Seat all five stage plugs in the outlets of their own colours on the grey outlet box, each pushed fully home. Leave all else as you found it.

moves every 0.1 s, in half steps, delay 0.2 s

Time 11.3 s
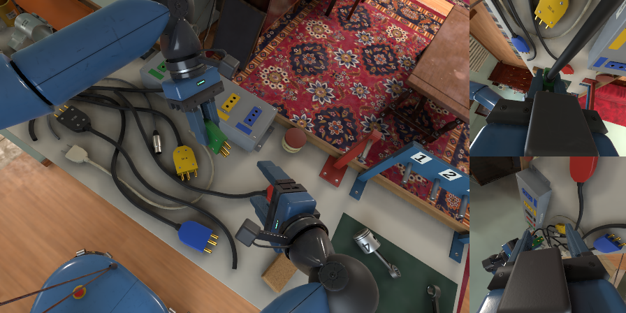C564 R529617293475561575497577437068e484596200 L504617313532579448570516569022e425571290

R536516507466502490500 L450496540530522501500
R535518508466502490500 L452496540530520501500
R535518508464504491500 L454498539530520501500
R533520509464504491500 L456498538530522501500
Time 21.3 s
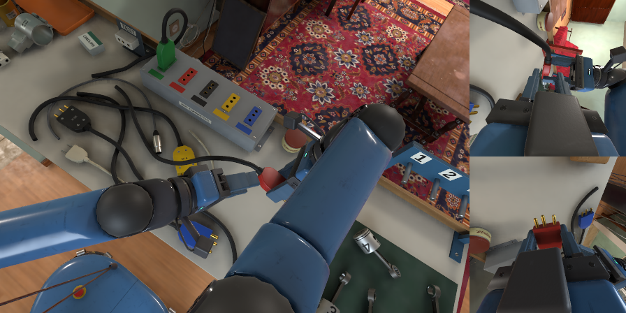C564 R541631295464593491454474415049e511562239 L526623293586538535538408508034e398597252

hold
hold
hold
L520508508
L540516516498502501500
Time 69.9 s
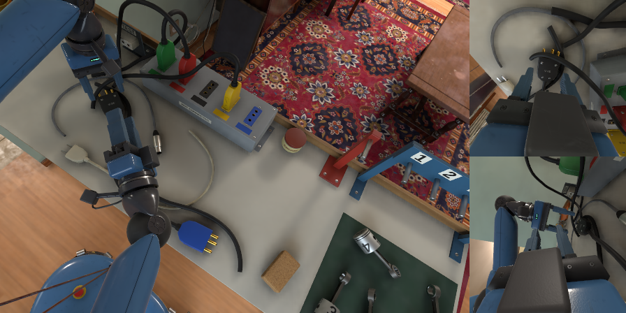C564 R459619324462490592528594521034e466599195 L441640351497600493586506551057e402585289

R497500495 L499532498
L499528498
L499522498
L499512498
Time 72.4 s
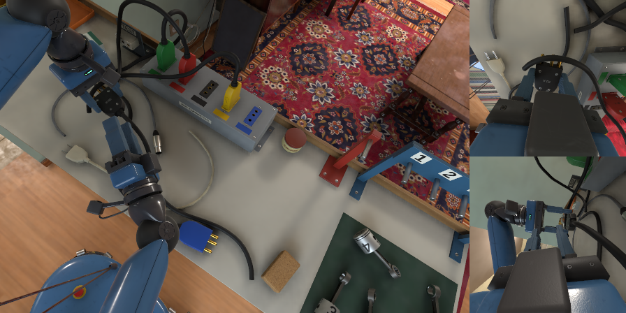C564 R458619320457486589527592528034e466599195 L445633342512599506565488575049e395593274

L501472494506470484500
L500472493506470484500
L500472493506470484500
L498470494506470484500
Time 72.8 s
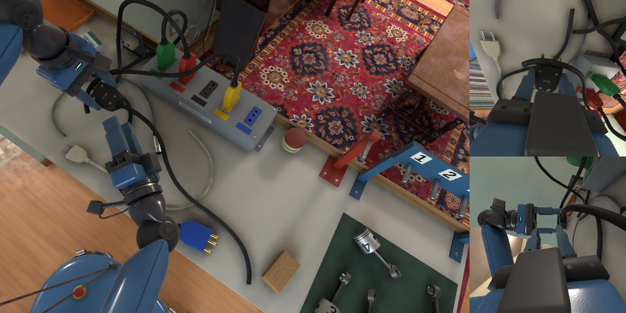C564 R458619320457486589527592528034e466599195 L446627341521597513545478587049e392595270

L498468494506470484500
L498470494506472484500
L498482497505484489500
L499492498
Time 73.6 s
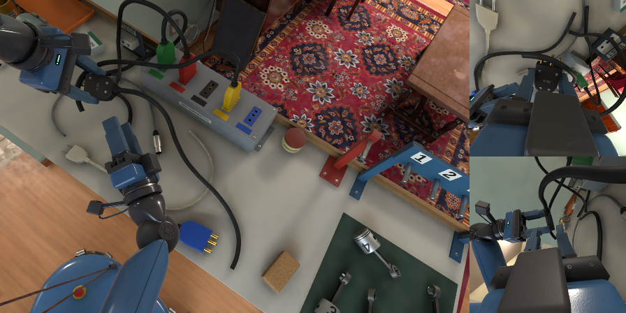C564 R458619320457486589527592528034e466599195 L445618339531591528512467594049e387598262

R493496525501500494500
R489494537501500494500 L500498500499498498500
R489494537501502494500
R490496534501502494500 L500498500500500500500
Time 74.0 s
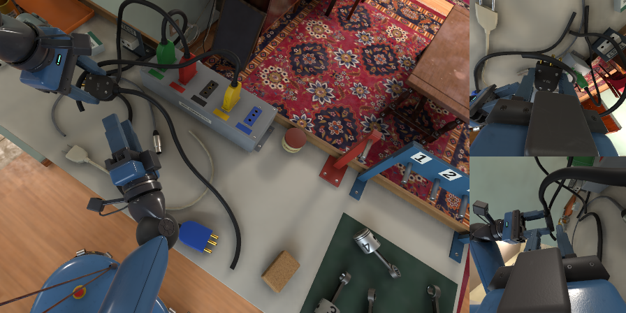C564 R457619323456486589529591529034e467599198 L445618339531591528512467594049e387598262

R486494532 L499498498
R481492535 L499498498
R478492545
R476492550
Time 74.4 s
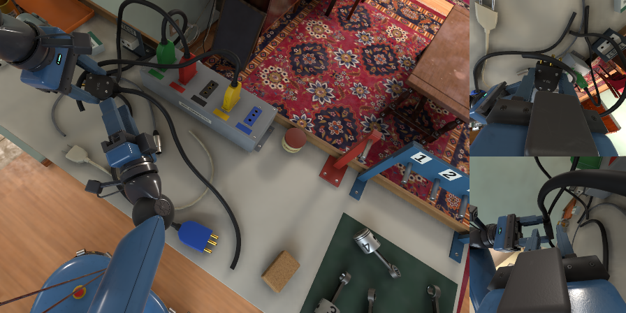C564 R455618331457487589532590529034e467597205 L445618339531591528512468594049e387598263

R479494544
R484496530
R493498515
hold
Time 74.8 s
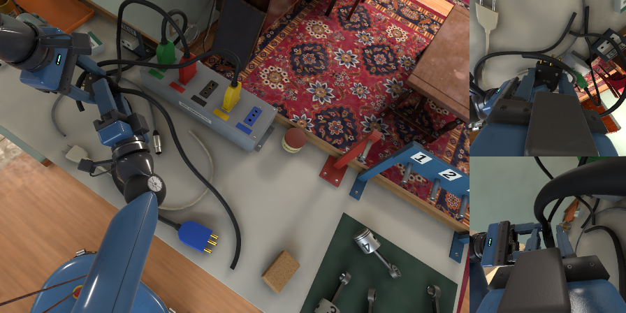C564 R450617341457487589532590529034e467594215 L445618339531591528512468594049e387598263

hold
R501498497500500500474
hold
hold
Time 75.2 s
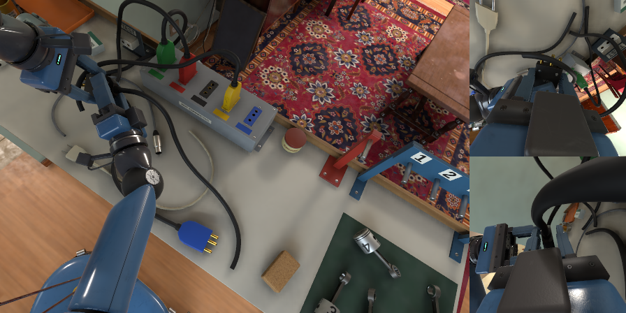C564 R449616343457487589532590529034e467593217 L445618339531591527512468594049e387598263

hold
hold
hold
hold
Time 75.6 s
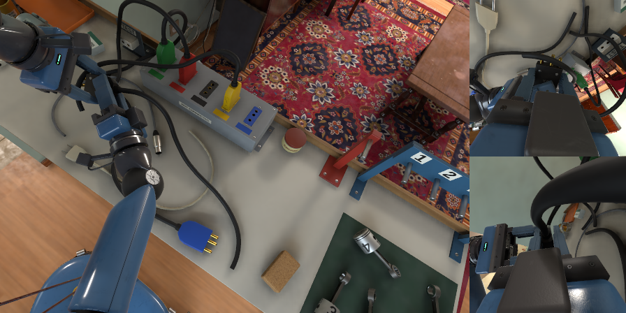C564 R449617343457487589533590529023e467594217 L445618339531591527512468594049e387598263

hold
hold
L500500500502500499515
hold
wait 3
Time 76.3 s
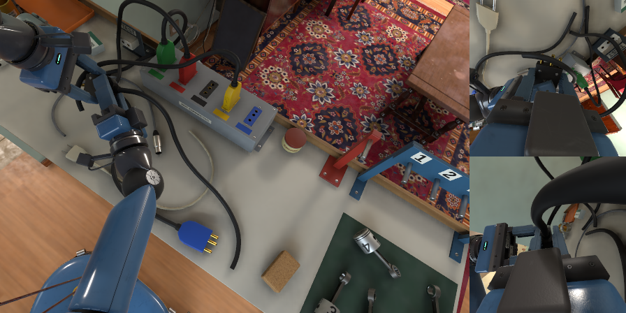C564 R449616343457487589533590529022e467593217 L445618339531591527512468594050e387598263

L490506502
L476512507
L468516510
L464514511
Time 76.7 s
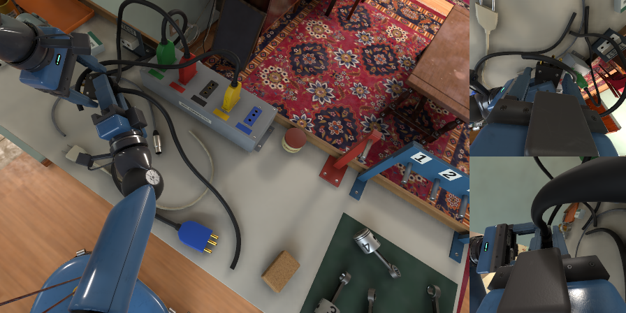C564 R449616343457487589532590529022e467594216 L445618339531591527512468594064e387598262

L462514509
L467512508
L477508506
hold
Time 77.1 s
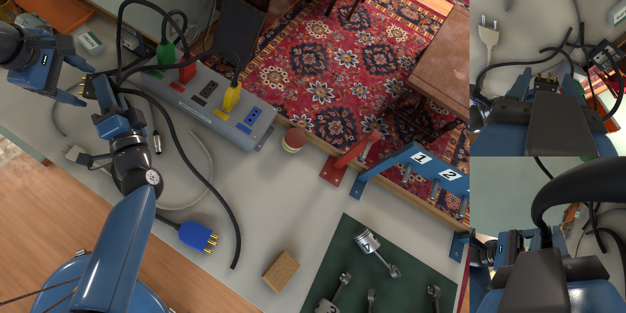C564 R449616343457487589532590529022e467594216 L437622342531591527512468594064e384599260

hold
hold
hold
R515492490492504488500
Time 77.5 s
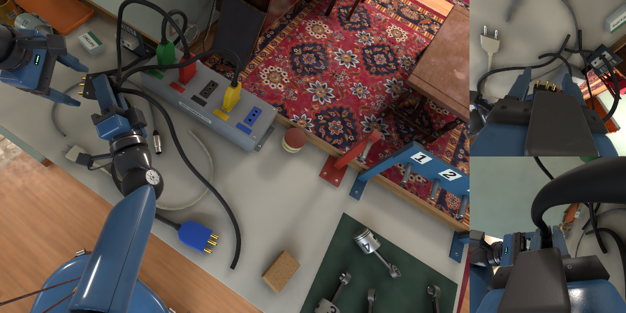C564 R449616343457487589532590529022e467594216 L434623342531591528512468594064e383599260

R534484482484512477500
R547482480482516471500
R550484485482516471500 L502498499502502499470
R552490491482516471500 L503498501507512493500
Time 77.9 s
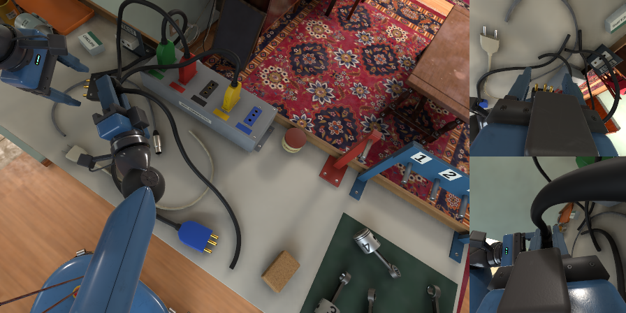C564 R452615341460496591541588522022e467596210 L434623343531591527512468594064e383599260

R552494498482516471500 L503498505512522489500
R550498502481516472500 L502496506514526485500
R551500504481518472500 L503494505516528484500
R554500504481518469500 L505494504517528483500
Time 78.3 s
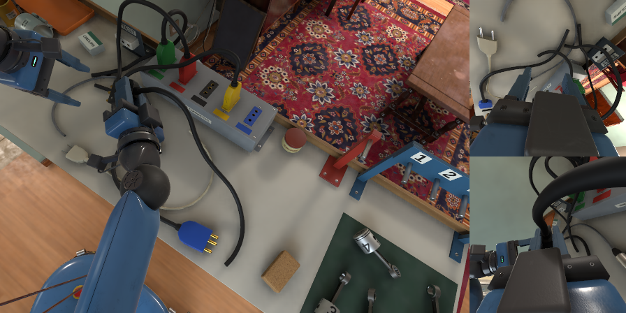C564 R464613339472516595561579505022e467597204 L435623343537588529519462591064e381599258

R555500506481516469500 L505494504516528484500
R555500508479516470500 L504496502516528484500
R554502511479516470500 L504496502515528483500
R553504517481516472500 L504494502515528483500
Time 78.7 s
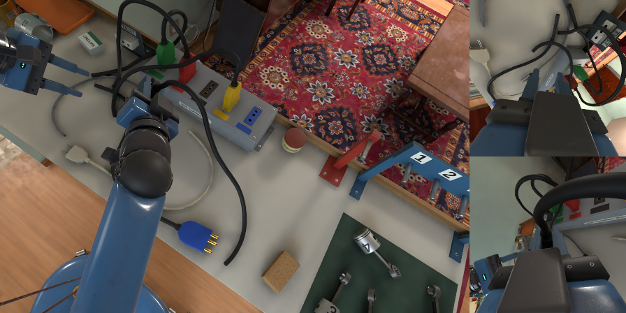C564 R475613340489534594577563486022e467597206 L436622344554579529532449580034e379600255

R551506518481518472500 L502494503516526484500
R551504521481516469500 L503494501516526484500
R550506524481516469500 L503494501516528484500
R549506529479516470500 L503494501516528484500
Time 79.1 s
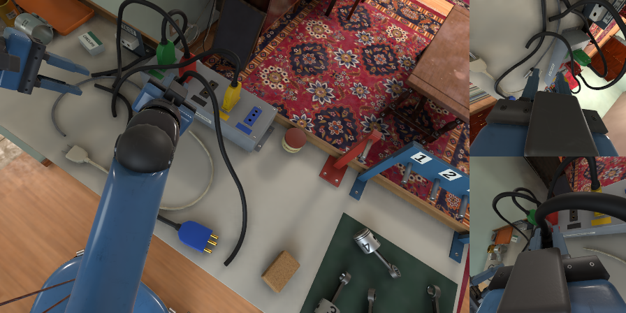C564 R487614343509547588585542469022e468595213 L436621344569568525540436565034e378600254

R548508537479516470500 L503494501514528485500
R546512546481516472500 L503494501514528485500
R541514552482514474500 L501494502516528484500
R529512556487510482500 L502496499516528484500
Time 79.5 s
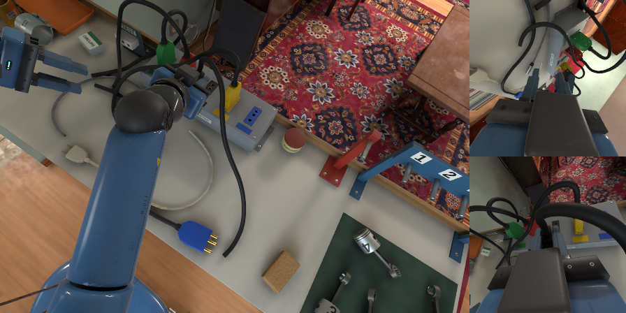C564 R498615350531554578587516454022e469589225 L437619344581557516544424548034e378599257

R515510550494504492500 L502494499514526485500
R505506528 L501496497509516492500
hold
R501498497
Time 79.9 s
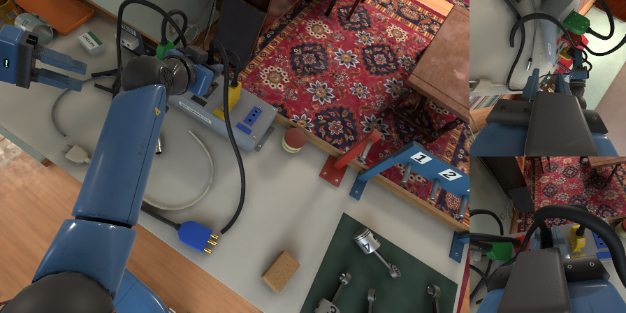C564 R504618361544556570585500447022e470579241 L438618345588547506543415531034e377598262

L499498498500500500500
hold
hold
hold
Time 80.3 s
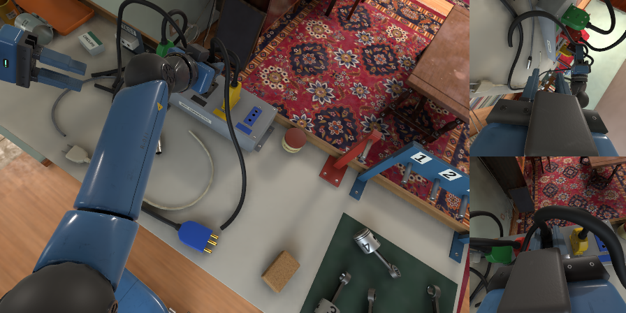C564 R505618362544556570585500447022e470578242 L438618344590544503542413527034e377598263

R498500501
R498498501 L500500500
R498498501
hold
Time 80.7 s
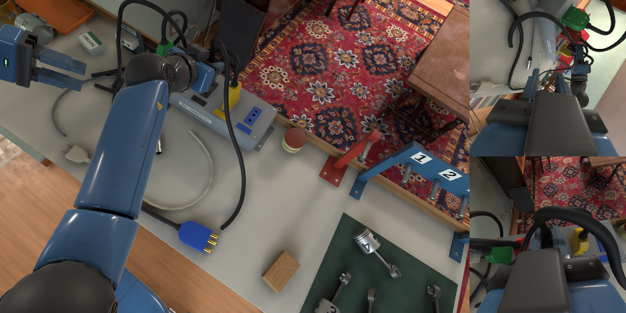C564 R505619363544556570585500447022e470578242 L437618345590544503542413527034e377598263

hold
R500508500499500498500
R502516499
R499518498
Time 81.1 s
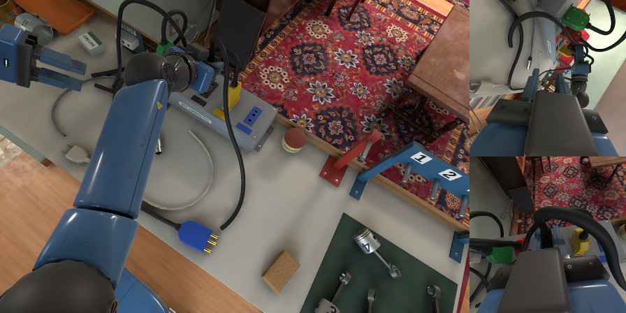C564 R505618363544556570585500447022e470577243 L437618345590544503542413527034e377598263

R501516497
R499516498
R500518500
R501520502
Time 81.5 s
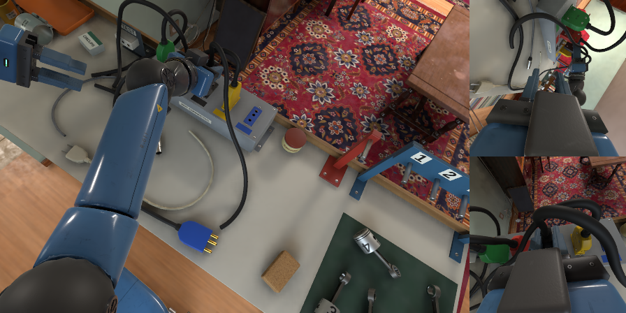C564 R505622363544556570585499447022e470577243 L437618345590544503542413527034e377598263

R501526502
R503532501497500502500
R503536501
R503542501495500503500
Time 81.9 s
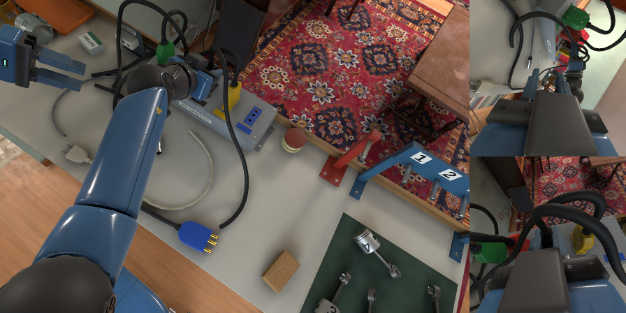C564 R505625363545555570585499447022e470576244 L437618344590544503542413527034e377598263

R506548501
R506556501493502505500
R506554501
R506548501
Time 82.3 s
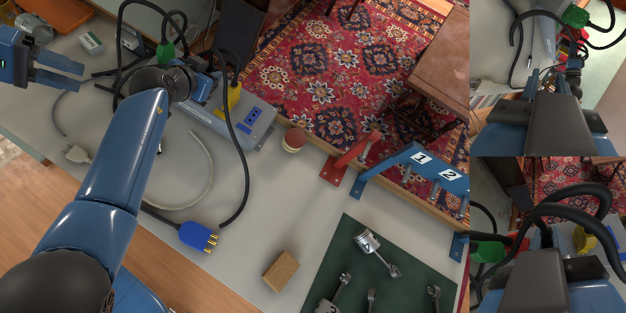C564 R505627363544556570585500447023e471573247 L437618343590544503542413527034e377598263

hold
hold
hold
hold
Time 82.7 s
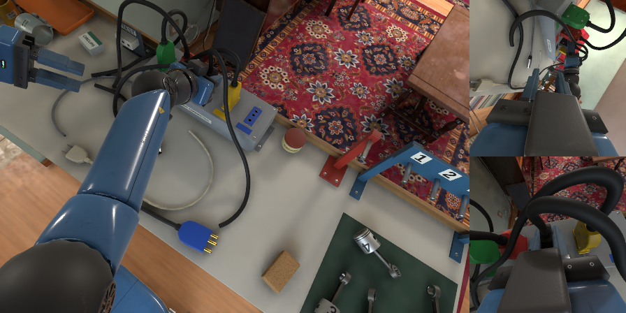C564 R505630363544557570585500447022e471572248 L437618344590544503542413527034e378598263

R502526499497500499500
R502516499499500498500
R501504497501500497500
R499492496
